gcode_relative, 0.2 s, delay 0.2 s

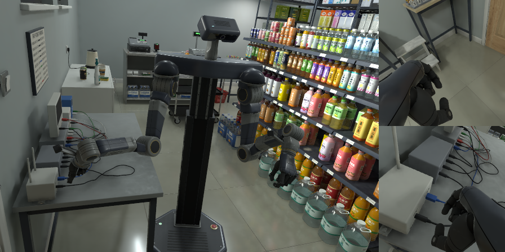R 385 -570 70, 11 -32 -94, -96 -27 -2, 9, tips 18 30 106, 18 65 108, 6 43 74, -10 40 66, -21 39 60. L 441 269 155, 0 -34 -94, -100 0 0, 10, tips 18 -29 106, 18 -65 108, 6 -44 74, -10 -40 66, -21 -39 60. Base. Camera 1372 -163 752, -93 7 -37, 3 99 10

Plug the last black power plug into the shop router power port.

T1 G91 G1 X2.1 Y15.0 Z4.1 A-0.1 B0.0 C7.8 S9.4
T2 G91 G1 X0.0 Y0.0 Z0.0 A0.0 B0.0 C0.0 S10.3
